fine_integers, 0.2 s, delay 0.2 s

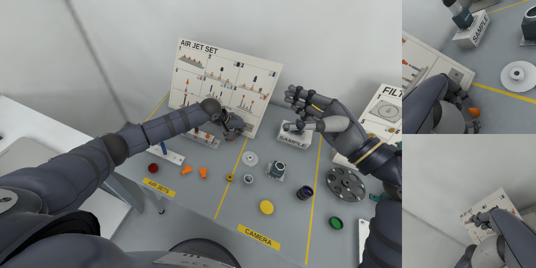R 430 -87 1225, 8 100 -3, 100 -8 -6, 96, tips 15 -12 123, 21 106 124, 4 106 125, -13 107 122, -28 104 102. L 574 13 880, 0 0 -100, -66 75 0, 16, tips 15 -26 124, 15 -69 126, 6 -44 74, -10 -40 66, -22 -39 59. Base. Head 16 54. Camera 121 20 1501, 56 16 -81, 27 -96 0
42961,-8656,122483,-13162,-11473,-12130,9600,1494,-1203,12306,2111,10564,12424,395,10632,12532,-1255,10668,12163,-2815,10436,10223,57402,1278,87987,11024,-29393,2,1562,1518,-2554,12405,1537,-6868,12559,631,-4362,7419,-977,-4030,6612,-2162,-3916,5945,0,0,0,2751,9438

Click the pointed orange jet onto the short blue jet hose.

42959,-8644,122485,-13160,-11475,-12132,9600,1492,-1200,12307,2112,10562,12425,393,10631,12533,-1256,10666,12164,-2815,10434,10224,57333,1237,87858,11028,-29405,15,939,1518,-2954,12405,1537,-6268,12559,626,-4373,7441,-981,-3984,6581,-2134,-3982,5913,5,0,-2,2751,9438
